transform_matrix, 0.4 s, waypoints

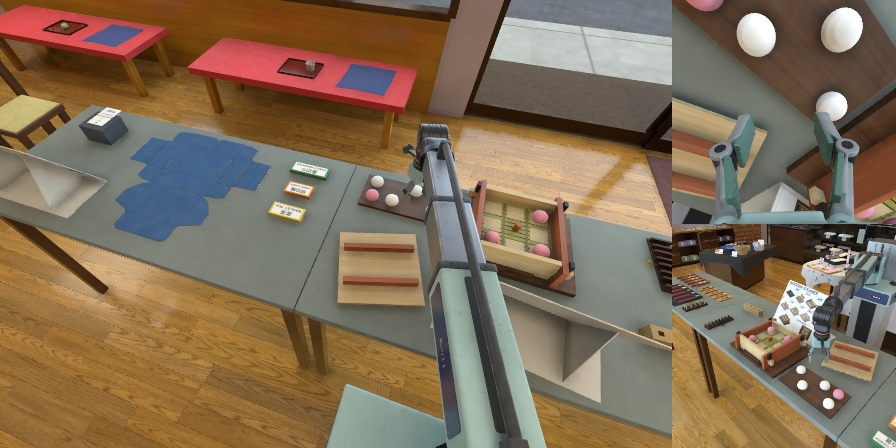R 780 187 111, 0 -1 -100, 70 -72 1, 60. Base. Camera 25 195 886, 57 20 -79, 33 -94 0
matrix: 0.715 0.699 0.004 0.780 0.699 -0.715 -0.006 0.187 -0.001 0.007 -1.000 0.111; gripper: 0.060
base: 0.000 0.000 0.000

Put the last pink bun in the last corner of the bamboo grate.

matrix: 0.714 0.700 0.003 0.812 0.700 -0.714 0.001 0.331 0.002 0.001 -1.000 0.076
